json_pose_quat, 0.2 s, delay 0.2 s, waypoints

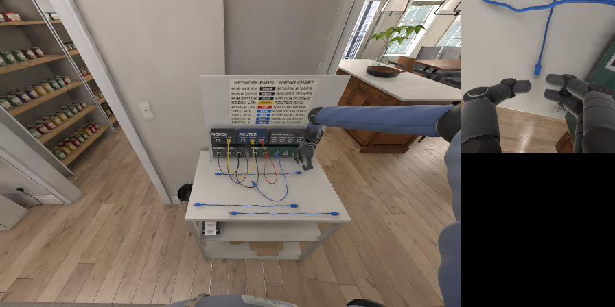R 830 -466 84, 2 -8 -100, 98 21 0, 23, tips 0 -23 159, 15 22 160, -15 22 160. Base. Head 0 42. Camera 142 -8 814, 74 0 -67, 0 -100 0
{"arm": {"position": [0.830, -0.466, 0.084], "rotation": [0.032, 0.629, 0.776, -0.027], "gripper": 0.023, "thumb": [0.000, -0.023, 0.159], "index": [0.015, 0.022, 0.160], "middle": [-0.015, 0.022, 0.160]}, "base": [0.000, 0.000, 0.000], "head": [0.000, 0.734]}

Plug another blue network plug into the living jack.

{"arm": {"position": [0.824, -0.484, 0.064], "rotation": [0.029, 0.684, 0.729, -0.028]}, "head": [0.002, 0.733]}
